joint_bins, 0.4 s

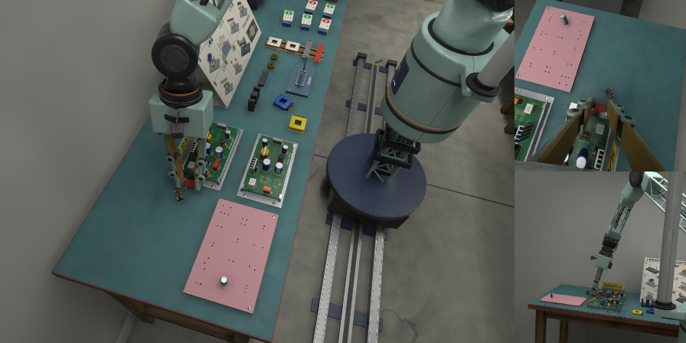R joints -41 55 90 26 31 101, 660 645 36, -7 24 -97, 99 14 -4, 37. Torso joints 158. Base. Camera 418 1045 772, 9 -54 -84, -96 -28 7

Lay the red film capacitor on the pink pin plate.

128 129 128 129 127 127 54 128 128 128 128
